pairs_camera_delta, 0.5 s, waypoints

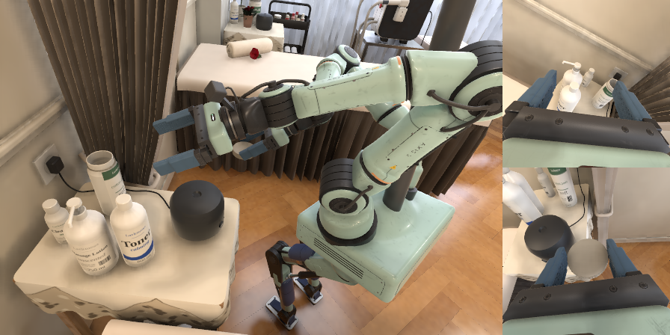R -19 -59 788, -86 42 28, -8 -66 75, 65. L -163 -39 515, -95 31 5, -22 -76 61, 94. Camera 648, 9 -76 -65

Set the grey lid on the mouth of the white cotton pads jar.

R: position x=+46 y=-90 z=+103 rotation rx=-0.6 ry=+4.2 rz=+3.6 grip=-10 | L: position x=-64 y=-8 z=+132 rotation rx=-9.6 ry=-1.6 rz=+1.7
